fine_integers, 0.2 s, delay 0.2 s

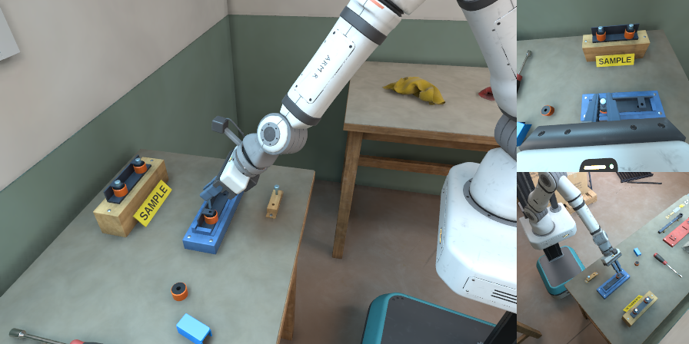R 637 256 121, 69 14 -71, 20 -98 0, 11. Camera 289 716 599, 35 -71 -61, -91 -42 -4
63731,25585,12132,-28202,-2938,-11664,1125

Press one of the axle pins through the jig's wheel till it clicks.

63801,25645,11700,-28193,-2935,-11677,0
